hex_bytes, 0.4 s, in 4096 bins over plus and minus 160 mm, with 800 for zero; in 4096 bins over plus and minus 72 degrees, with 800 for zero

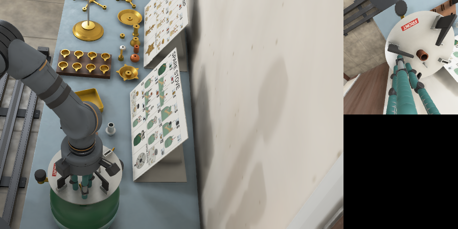R -82 1115 658, 1 100 0, -31 0 95, 27. Camera 1391, 11 76 65, 99 -15 0

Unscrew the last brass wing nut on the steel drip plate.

8008008007FF800804EE2
